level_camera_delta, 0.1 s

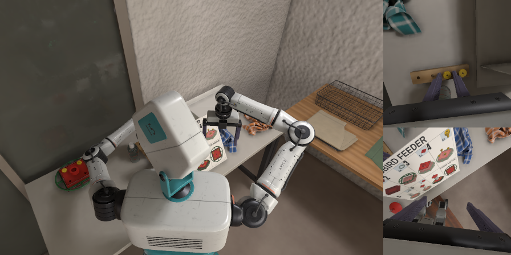R 128 821 766, 0 100 0, 100 0 -6, 128. L -253 1078 934, 0 100 0, 63 -1 -77, 35. Base. Camera 1120, 0 69 72, 100 0 0

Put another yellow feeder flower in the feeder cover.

L500502500 B500500500
